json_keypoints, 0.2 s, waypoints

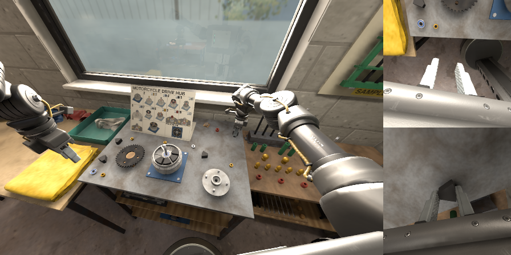R 679 -365 30, 0 0 -100, 86 -51 0, 32. L 430 361 250, 0 0 -100, -48 -88 0, 33. Base. Head -7 43. Camera 133 -10 614, 73 -9 -68, -12 -99 0
{"right": {"points": [679.3, -365.1, 149.8, 656.6, -352.1, 29.8, 701.0, -378.6, 29.7]}, "left": {"points": [430.1, 361.0, 370.4, 417.0, 337.8, 250.4, 442.6, 384.2, 250.3]}, "base": [0.0, 0.0, 0.000], "head": [-0.123, 0.745]}

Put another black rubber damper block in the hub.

{"right": {"points": [667.5, -326.4, 169.8, 649.3, -315.8, 49.8, 685.0, -337.6, 49.8]}, "left": {"points": [430.5, 360.2, 370.2, 417.2, 337.2, 250.2, 443.1, 383.4, 250.2]}, "base": [0.1, 0.0, 0.000]}
